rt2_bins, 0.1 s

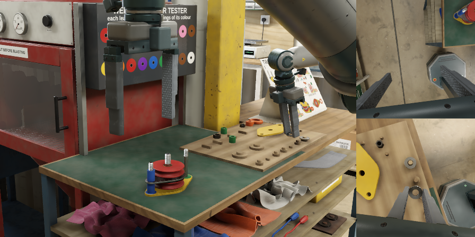R 459 -433 58, -12 -22 -97, -87 50 0, 34. L 408 417 283, 0 0 -100, 0 -100 0, 128. Base. Camera -68 985 474, 56 -79 -25, -81 -58 2

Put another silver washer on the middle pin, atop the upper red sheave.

0 132 143 138 131 127 128 203 128 128 128 128 128 128 0 128 128 128
